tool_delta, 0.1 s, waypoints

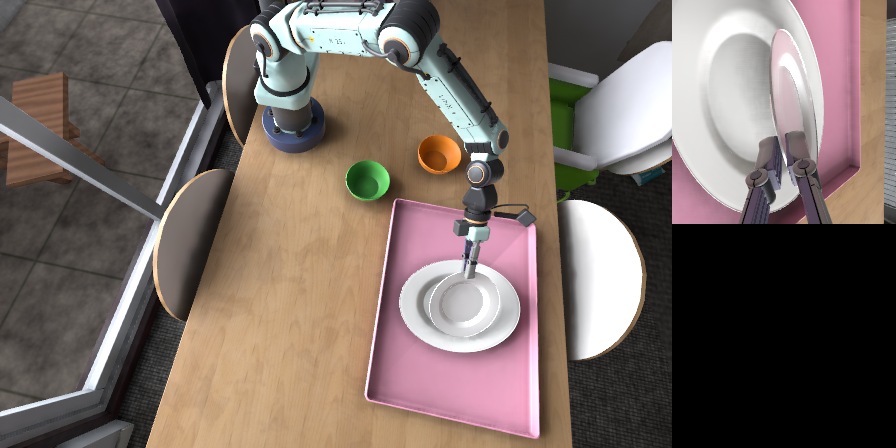R 271 598 108, 5 69 -73, 5 -73 -68, 5. Camera 1466, 0 95 32, 100 0 0

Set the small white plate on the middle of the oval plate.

R502500500499499501496
